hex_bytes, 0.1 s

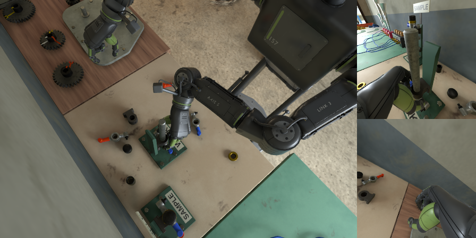R -205 613 462, 1 100 0, -88 1 -47, 27, tips 15 18 124, 15 76 125, 6 44 74, -10 40 66, -21 39 60. L -15 722 219, -50 85 -18, -34 0 94, 29, tips 15 -17 124, 15 -77 126, 6 -44 70, -10 -41 61, -22 -40 55. Camera 796, 5 93 37, 100 -6 0

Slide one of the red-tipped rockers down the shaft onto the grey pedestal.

82C79C82E7F37FE883B7E8008008008008008008008008008008008008008008007D37EC77E7EF7BC817B668017F18008008008008008008007FA7FD8117FE80280E
